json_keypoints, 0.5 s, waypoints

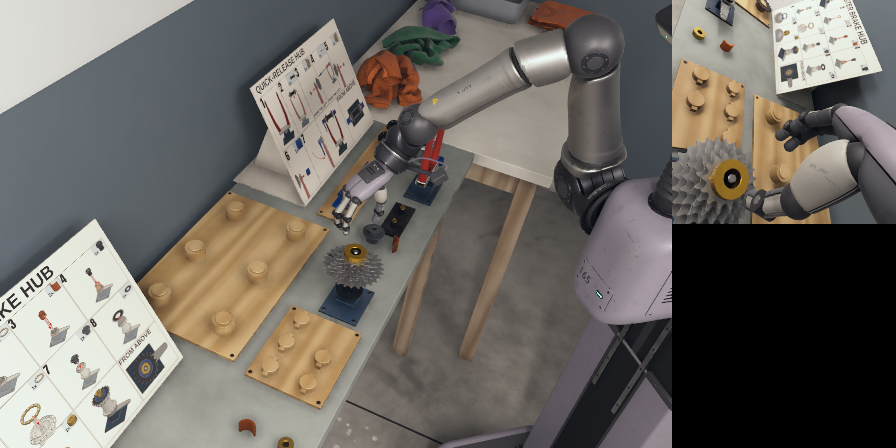R 461 -228 1036, 0 0 -100, 97 25 0, 52, tips 13 8 105, 20 73 105, 5 73 105, -8 34 55. Base. Camera 821 613 1816, -26 -71 -66, -96 27 10
{"arm": {"points": [461.3, -228.1, 1156.0, 425.8, -236.5, 1036.2, 495.6, -218.8, 1035.9], "thumb": [12.9, 8.3, 104.7], "index": [19.9, 73.3, 105.4], "middle": [5.3, 72.5, 105.2], "ring": [-8.4, 33.8, 55.0]}, "base": [0.0, 0.0, 0.000]}

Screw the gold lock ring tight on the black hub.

{"arm": {"points": [461.2, -229.2, 1104.8, 433.0, -251.9, 984.8, 489.1, -206.1, 984.8], "thumb": [12.9, 6.5, 104.7], "index": [19.9, 71.7, 105.4], "middle": [5.2, 71.1, 105.2], "ring": [-8.4, 33.2, 55.2]}, "base": [-0.2, 0.0, 0.000]}
